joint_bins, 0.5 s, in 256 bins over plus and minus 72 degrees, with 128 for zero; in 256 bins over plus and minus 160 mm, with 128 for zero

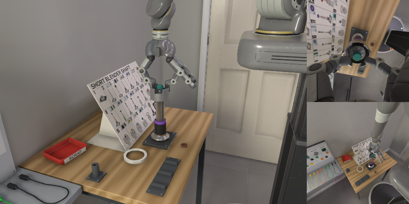R joints -44 34 -43 134 -120 -34 -42, 440 30 1032, 1 -1 -100, -98 -17 -1, 33, tips 0 -29 158, 30 124 157, 0 27 160, -30 125 157. Torso joints 949. Base. Camera 142 885 1326, 33 -86 -38, -94 -35 -1

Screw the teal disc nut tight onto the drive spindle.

121 123 118 127 119 119 140 56 128 128 128 128 128 128 128 128 128 128 128 128 128 128 128 128
